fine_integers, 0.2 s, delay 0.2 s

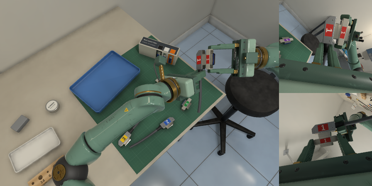R 688 14 1056, -5 100 7, -81 0 -59, 59. L 664 48 1012, 54 -79 -28, -52 -58 63, 12. Camera 335 233 1526, 46 1 -89, -2 -100 -2
68800,1390,105551,-14001,6626,7895,5869,66404,4805,101235,19642,-2562,9836,1189

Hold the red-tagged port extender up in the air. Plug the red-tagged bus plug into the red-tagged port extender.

68960,1793,104807,-14162,6790,7802,4875,66255,4499,101715,19358,-2919,10004,0
